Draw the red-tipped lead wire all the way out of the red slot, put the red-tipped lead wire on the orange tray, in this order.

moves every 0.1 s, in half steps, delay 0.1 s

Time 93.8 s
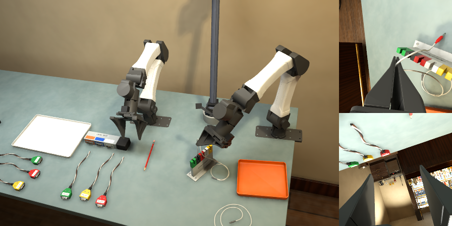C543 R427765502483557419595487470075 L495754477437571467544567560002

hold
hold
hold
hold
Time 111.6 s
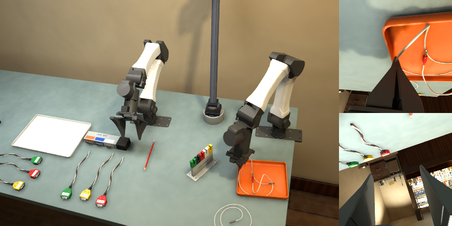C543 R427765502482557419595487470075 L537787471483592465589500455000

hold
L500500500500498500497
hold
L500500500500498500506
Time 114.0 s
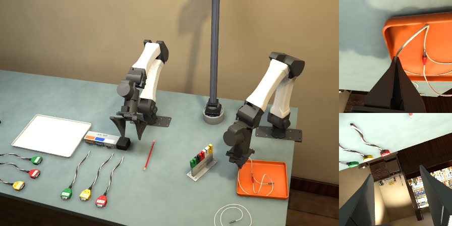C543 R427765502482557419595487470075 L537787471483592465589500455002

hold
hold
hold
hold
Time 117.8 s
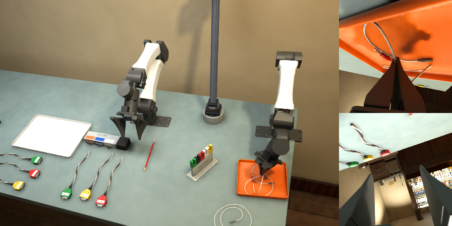C543 R427765502482557419595487470075 L556790463451581469569515429002

hold
L496498502
hold
L499500502502502501524
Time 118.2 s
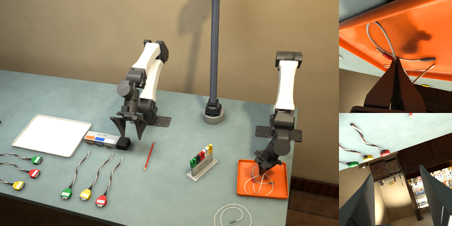C543 R427765502482557419595487470075 L555789463448580470566515427002

hold
hold
hold
L499496502
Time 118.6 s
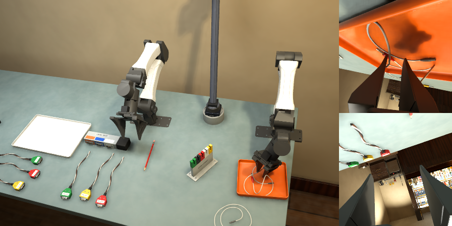C543 R427765502482557419595487470075 L555789463448580470566515427026

L503478505
L511454509502502501504
L519422515
L525384517499502502506
L532356521
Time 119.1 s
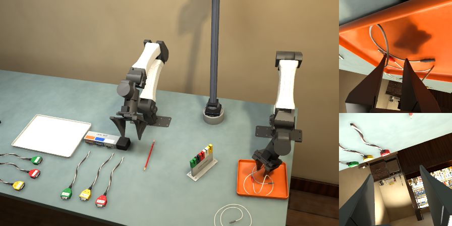C543 R427765502482557419595487470075 L557786464449581471567516428036

L536346532502504501504
L540360543
L541384551
L530420552
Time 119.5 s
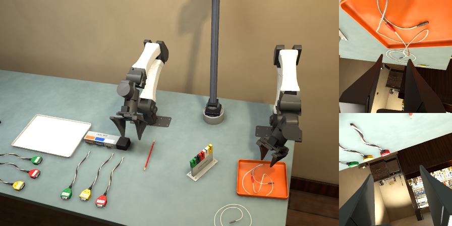C543 R427765502482557419595487470075 L561766462449578465568512427040

hold
L509478540
hold
hold
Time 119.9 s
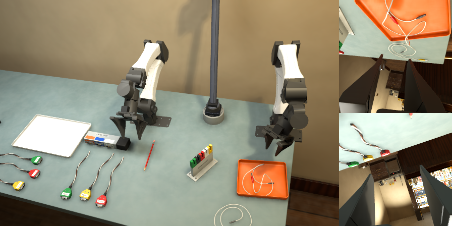C543 R427765502482557419595487470075 L564760468449581471567515427040

hold
hold
hold
hold
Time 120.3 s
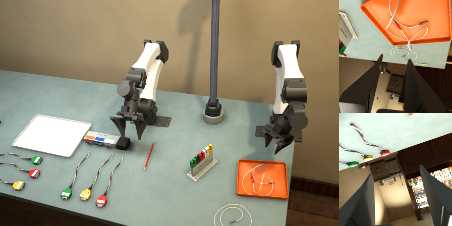C543 R427765502482557419595487470075 L565760469449582472567516427040

hold
hold
hold
hold
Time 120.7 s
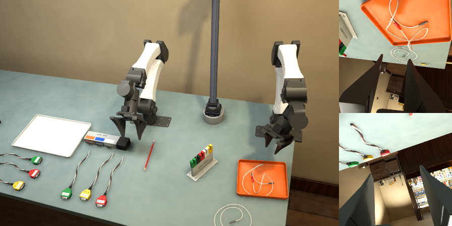C543 R427765502482557419595487470075 L565760469449582472567516427040

hold
hold
hold
hold
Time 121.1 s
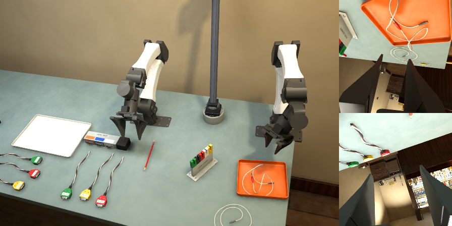C543 R427765502482557419595487470075 L565760469449582472567516427040

done
